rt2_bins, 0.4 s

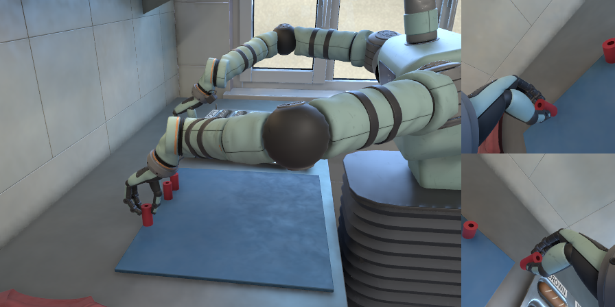R 651 -113 879, 0 0 -100, 100 0 0, 17, tips 13 24 105, 18 52 106, 3 53 105. L 647 237 830, 0 0 -100, -100 1 0, 17, tips 13 -22 105, 18 -52 106, 4 -51 105. Base. Camera 339 943 1270, 15 -91 -39, -99 -16 -1

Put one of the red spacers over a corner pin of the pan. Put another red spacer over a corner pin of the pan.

0 128 128 128 128 128 128 249 128 128 128 128 128 128 128 128 128 128 128 163 128 128 128 249 128 128 128 128 128 128 128 128 128 128 128 128
